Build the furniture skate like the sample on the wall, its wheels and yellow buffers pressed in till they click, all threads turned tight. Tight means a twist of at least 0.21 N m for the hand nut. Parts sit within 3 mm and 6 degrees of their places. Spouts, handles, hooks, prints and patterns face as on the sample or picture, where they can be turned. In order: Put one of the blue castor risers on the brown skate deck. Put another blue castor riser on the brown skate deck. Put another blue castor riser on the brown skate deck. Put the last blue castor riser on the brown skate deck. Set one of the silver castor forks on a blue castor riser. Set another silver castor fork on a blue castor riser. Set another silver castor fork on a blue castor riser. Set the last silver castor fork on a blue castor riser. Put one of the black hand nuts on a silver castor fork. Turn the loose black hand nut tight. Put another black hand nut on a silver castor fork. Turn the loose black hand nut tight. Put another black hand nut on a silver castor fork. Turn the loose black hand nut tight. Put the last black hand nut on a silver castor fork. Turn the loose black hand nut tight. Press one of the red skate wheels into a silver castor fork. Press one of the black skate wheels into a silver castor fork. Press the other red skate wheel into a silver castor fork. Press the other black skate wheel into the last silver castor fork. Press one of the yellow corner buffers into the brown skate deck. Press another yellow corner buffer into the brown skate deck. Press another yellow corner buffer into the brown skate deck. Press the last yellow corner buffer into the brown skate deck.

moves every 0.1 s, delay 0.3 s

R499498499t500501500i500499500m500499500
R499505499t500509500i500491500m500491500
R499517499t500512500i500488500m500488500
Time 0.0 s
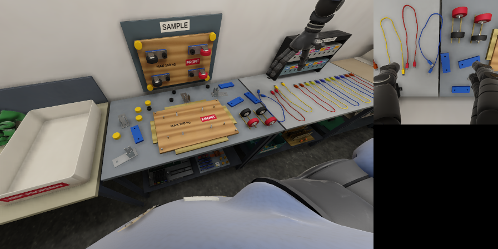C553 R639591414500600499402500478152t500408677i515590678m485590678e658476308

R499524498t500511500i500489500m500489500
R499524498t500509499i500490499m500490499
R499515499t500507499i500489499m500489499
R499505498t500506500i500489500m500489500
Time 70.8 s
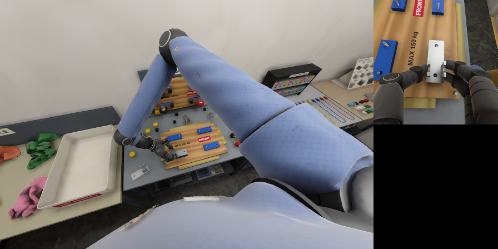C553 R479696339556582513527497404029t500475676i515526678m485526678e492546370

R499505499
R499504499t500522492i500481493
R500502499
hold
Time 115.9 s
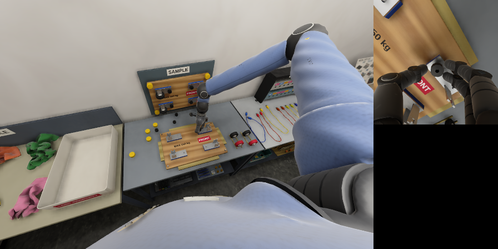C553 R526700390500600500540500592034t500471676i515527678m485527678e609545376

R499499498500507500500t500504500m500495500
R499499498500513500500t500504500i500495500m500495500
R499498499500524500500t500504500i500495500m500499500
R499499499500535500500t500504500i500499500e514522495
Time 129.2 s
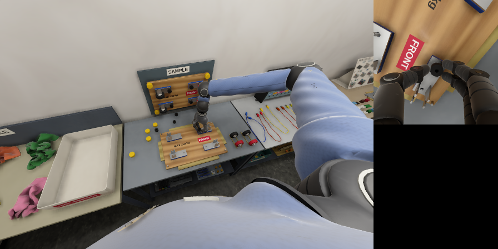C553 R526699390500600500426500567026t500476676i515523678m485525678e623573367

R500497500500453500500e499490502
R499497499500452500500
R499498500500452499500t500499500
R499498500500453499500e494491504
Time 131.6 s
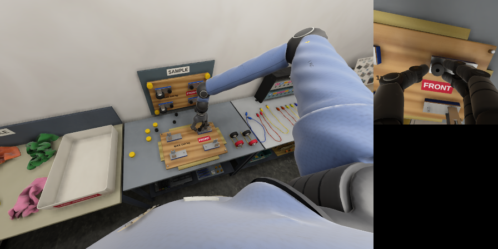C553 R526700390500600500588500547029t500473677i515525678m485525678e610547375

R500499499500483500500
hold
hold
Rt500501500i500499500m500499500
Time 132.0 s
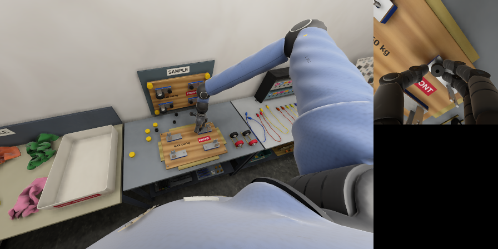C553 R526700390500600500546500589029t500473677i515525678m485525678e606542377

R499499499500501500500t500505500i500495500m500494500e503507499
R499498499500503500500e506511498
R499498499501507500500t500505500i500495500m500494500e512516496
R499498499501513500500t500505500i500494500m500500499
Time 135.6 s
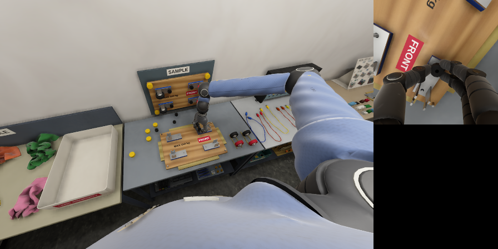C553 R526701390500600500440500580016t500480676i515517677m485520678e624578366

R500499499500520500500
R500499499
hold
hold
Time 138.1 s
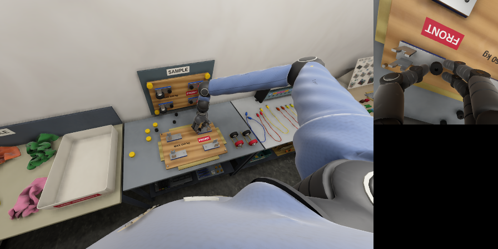C553 R526699391500600500424500435028t500474677i515525678m485525679e622569368

R499499498500452500500
R498498499500452500500
R498499499500452499500e494491504
R498498499500452499500
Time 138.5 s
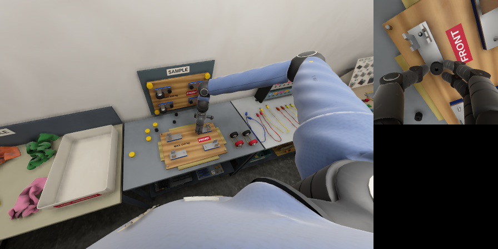C553 R526699391500600500485500401028t500474677i515525678m485525679e620565370

R498498499500451500500
R499499498500450500500e498489502
R499499498500450500500
R499499498500450500500
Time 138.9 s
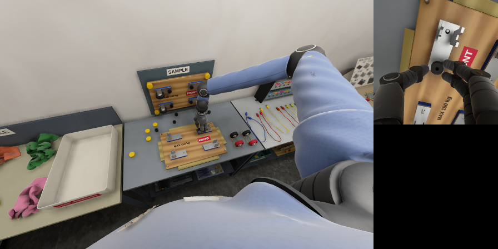C553 R526699391500600500555499417028t500474677i515525678m485525679e617560372

R499500498500451500500e494490503
R499500498501451500500
R499500497500450499500
R500500497500450499500e491489505
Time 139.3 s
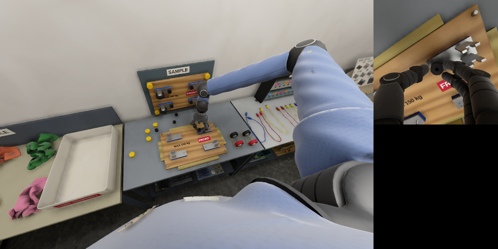C553 R526700391500600500597500477028t500474677i515525678m485525679e615556373

R499500498500450500500
R500500498500450500500
R500500499500452500500e492487503
R500500499500468499500
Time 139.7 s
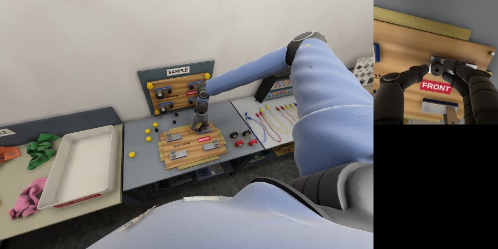C553 R526701390500600500587500550028t500474677i515525678m485525679e611550375

R499498499500487499500
hold
hold
R500499499500501500500t500503500i500498500m500496500
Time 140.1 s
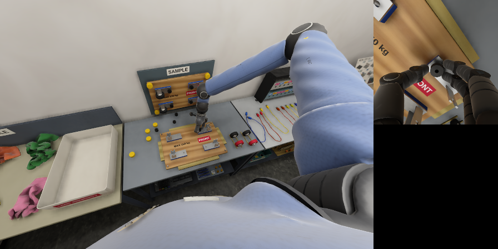C553 R526700390500600500546500589028t500474677i515525678m485525679e608544376

R500499499500503500500t500505500i500495500m500494500
R499499499500507500500t500505500m500494500
R499499499500513500500t500505500i500495500m500498499e506510498
R498499499500524500500t500500499i500495500m500499499e516525494
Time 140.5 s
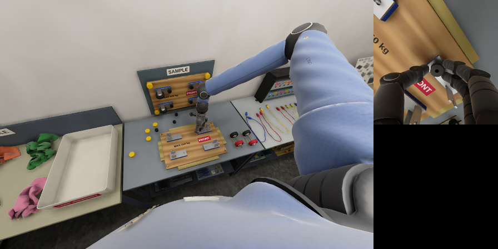C553 R526700390500600500546500589026t500475677i515524678m485523679e608544376

R499499499501535501500i500495500
R500499499501543501500t500507498i500496499m500492498
R499499499500546500500t500514495i500492496m500488496
R498499499500548500500t500520493i500489495m500485495
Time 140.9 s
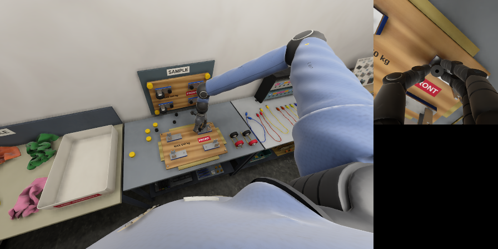C553 R526701390500600500569500572020t500478677i515519678m485522679e611549375

R499499499500549500500t500518493i500488495e506511497
R500498499500549500500
R499498499500548500500
R500498499500548500500
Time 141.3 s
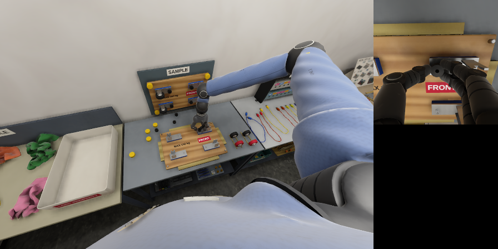C553 R526701391500600500599500511016t500480676i515518678m485520678e615557373

R500498499501549500500e506512496
R500498498501549500500
R500498498500548501500
R499498498500547501500e505510496
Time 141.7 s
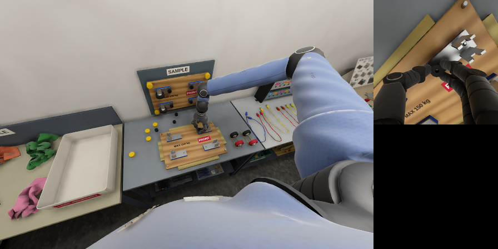C553 R526701391500600500581500442016t500480676i515518678m485519678e617561371

R499498498500546500500e500501500
R499498498500545500500
R499498498500546500500e504508497
R499498498500548500500
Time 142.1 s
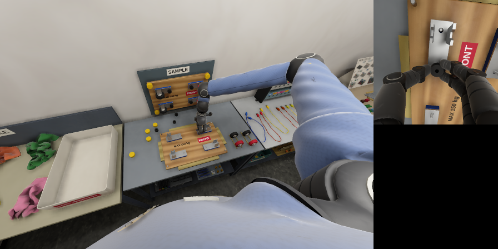C553 R526701391500600500522500402016t500480676i515518678m485519678e620566369

R499498498500549500500
R499498498501549500500e505510496
R499498498501548500500
R499498498500548501500
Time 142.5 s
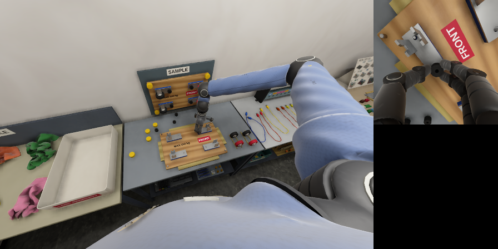C553 R527701391500600500453500412016t500480676i515518678m485519678e621568369

R498498498500549501500e504509496
R498498498500549500500
R498498498500548500500
R498498498500548500500e504510496
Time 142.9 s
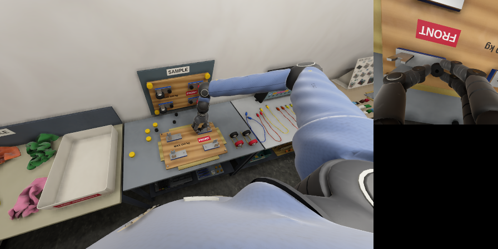C553 R527701391500600500406500466016t500480676i515518678m485519678e623573367

R498498498501549500500
R498498498501549500500e502508497
R498498499500548501500
R498499499500548501500
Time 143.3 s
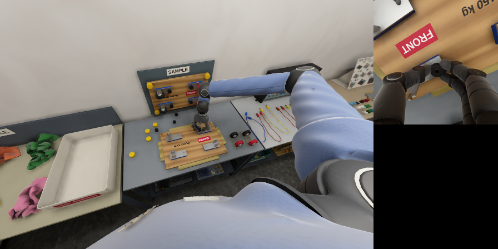C553 R527701390500600500407500537016t500480676i515518678m485519678e624577366

R498498499500549500500e500508498
R498498499500549500500
R499499499500539500500
R499498499501520500500
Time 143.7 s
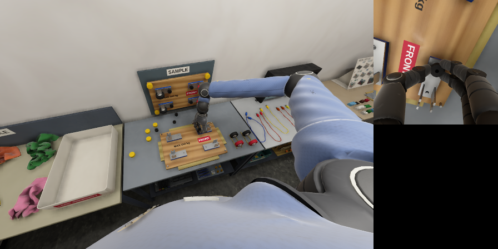C553 R526701390500600500456500590016t500480676i515518678m485519678e625581364

hold
hold
R500499499500500500500t500514495i500491497m500489496e500496501
R500500499t500505498i500496499m500496499e499491503
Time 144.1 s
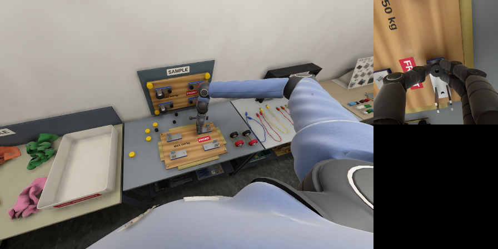C553 R526701390500600500500500600016t500480676i515518678m485519678e625584364

R500499499500498500500t500499500i500501500m500501500e499490503
R500498499500495500500t500498500i500502500m500502500e499490503
R500498499500484500500t500497500i500503500m500503500e500492502
R500497499500472500500t500496500i500504500m500504500
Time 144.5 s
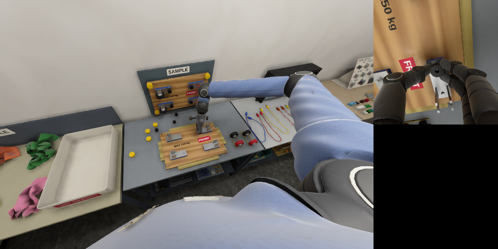C553 R526701390500600500500500600017t500479676i515518678m485520678e624582365

R500496499500462500500m500504500
R500497499500456499500i500503500e498491503
R500497499500453499500i500502500m500501500
R499496500500453500500
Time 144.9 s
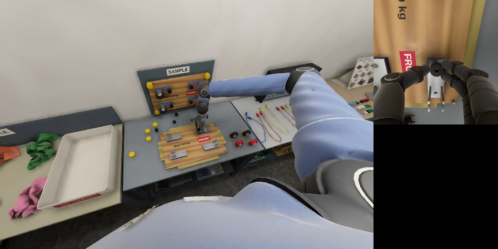C553 R526700390500600500470500595025t500475676i515522678m485523678e624578365

R500497499500453500500i500501500e500490502
R500497500500453499500
R499497500500453499500
R499497500500453500500e499491502
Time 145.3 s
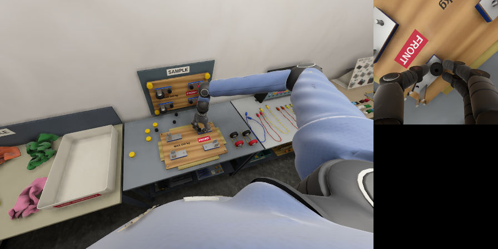C553 R527700390500600500415500553028t500474676i515524678m485525678e624574367

R500497500500453500500
R500498500500453499500
R499498500500453499500e495490504
R498498500500454500500
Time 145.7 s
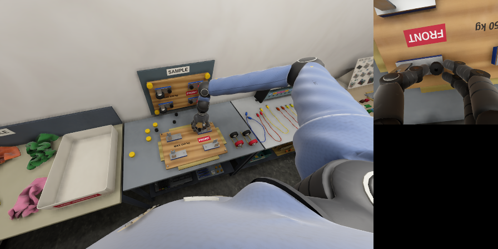C553 R527699391500600500401500485028t500474676i515525678m485525678e622569368

R498499499500456500500
R499499499500455500500
R499498499500453499500
R498498499500451499500
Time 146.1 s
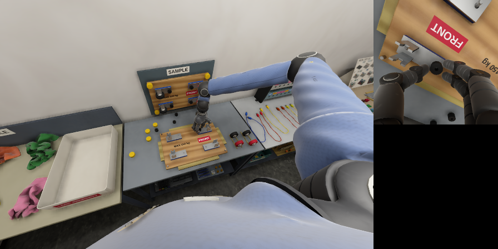C553 R526699391500600500435500424028t500474676i515525678m485525678e621565370

R498498499500451500500
R498498499500451500500
R499499498500451500500
R499499498500450500500e495489503
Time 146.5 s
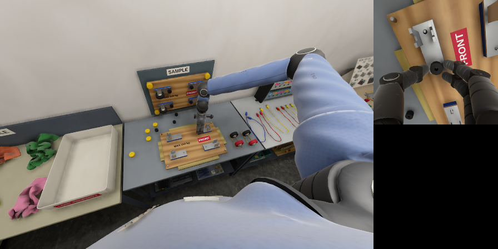C553 R526699391500600500500500400028t500474676i515525678m485525678e619562371

R498498499501450500500
R498499499501451499500
R499501498500451499500e493490504
R499499498500451500500
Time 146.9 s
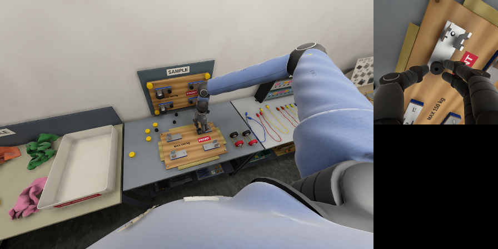C553 R526700391500600500568500427028t500474676i515525678m485525678e617558372

R499499498500451500500
R499500498500450499500
R499501497500450499500
R499500498500451500500e490485504
